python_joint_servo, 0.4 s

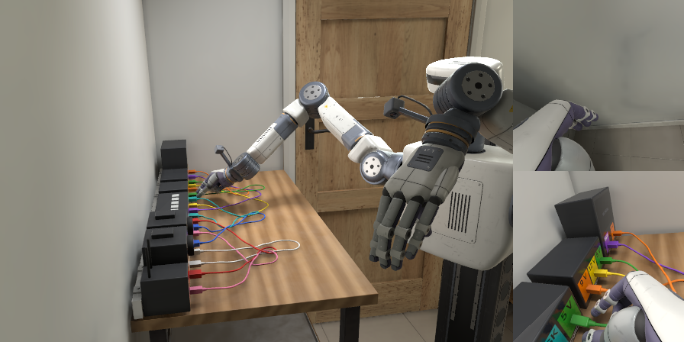R joints 16 123 -58 104 -142 46 0, 345 -784 39, 65 -38 -66, -51 -86 0, 11, tips 15 28 127, 17 64 128, 6 44 67, -10 41 59, -22 41 54. L joints 111 35 -72 85 76 -98 47, 601 170 278, 0 0 -100, -100 0 0, 96, tips 15 12 123, 21 -106 124, 4 -106 125, -13 -107 122, -28 -104 102. Torso joints 541. Base. Camera 1104 462 551, -61 -74 -29, -77 64 -2
right.servo_j([0.273, 2.143, -1.010, 1.820, -2.487, 0.811, 0.006])
right.gripper.move(0.011)
right.move_thumb(0.015, 0.028, 0.127)
right.move_index(0.017, 0.064, 0.128)
right.move_middle(0.006, 0.044, 0.067)
right.move_ring(-0.010, 0.041, 0.059)
right.move_little(-0.022, 0.041, 0.054)
left.servo_j([1.944, 0.613, -1.252, 1.488, 1.335, -1.708, 0.824])
left.gripper.move(0.096)
left.move_thumb(0.015, 0.012, 0.123)
left.move_index(0.021, -0.106, 0.124)
left.move_middle(0.004, -0.106, 0.125)
left.move_ring(-0.013, -0.107, 0.122)
left.move_little(-0.028, -0.104, 0.102)
torso.move(0.541)
base.move(0.000, 0.000, 0.000)

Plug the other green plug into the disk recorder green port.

right.servo_j([0.291, 2.172, -1.032, 1.853, -2.492, 0.807, 0.018])
right.gripper.move(0.077)
right.move_thumb(0.016, -0.020, 0.120)
right.move_index(0.015, 0.106, 0.123)
right.move_middle(0.006, 0.044, 0.073)
right.move_ring(-0.010, 0.040, 0.065)
right.move_little(-0.022, 0.039, 0.060)
left.servo_j([1.943, 0.614, -1.252, 1.488, 1.335, -1.706, 0.822])
base.move(0.000, 0.000, -0.001)
